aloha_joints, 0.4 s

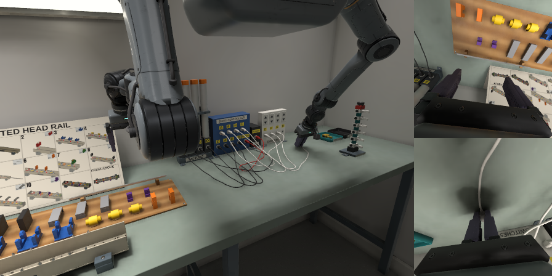R joints -4 63 -39 73 -16 -10 77, 367 -570 19, 43 -6 -90, 14 99 0, 12. L joints -26 1 0 132 34 -91 -33, 314 290 203, 25 0 -97, 0 100 0, 94. Torso joints 618. Base. Camera -411 326 428, 87 -39 -31, -42 -91 -5
[-0.458, 0.011, -0.001, 2.296, 0.587, -1.590, -0.577, 1.00, -0.073, 1.097, -0.681, 1.269, -0.274, -0.179, 1.352, 0.13, 0.618, 0.000, 0.000, 0.000]

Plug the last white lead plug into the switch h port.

[-0.458, 0.011, -0.002, 2.296, 0.587, -1.590, -0.575, 1.00, -0.099, 1.135, -0.666, 1.320, -0.277, -0.190, 1.380, 0.00, 0.618, 0.000, 0.000, 0.000]
